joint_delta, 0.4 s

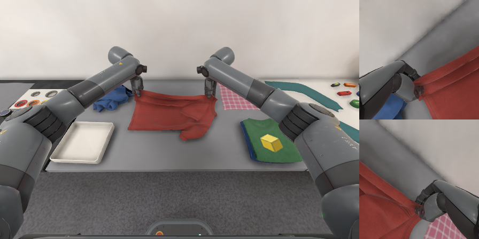R joints 64 35 -56 67 58 -76 40, 706 -150 838, -32 -1 -95, 95 1 -32, 0, tips 16 42 122, 24 58 126, 6 58 126, -13 51 121. L joints 61 41 -54 68 60 -74 35, 710 211 840, -30 0 -95, -95 1 30, 0, tips 18 -43 121, 25 -58 124, 6 -58 124, -13 -53 121. Torso joints 582. Base. Head 0 50. Camera 127 0 1333, 64 0 -77, 0 -100 0

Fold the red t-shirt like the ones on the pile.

R555405481295526543415500t505529485i498477489m500486493r500499499 L554407481305522537419500t504474486i498519492m500510495r500500500 B500500500
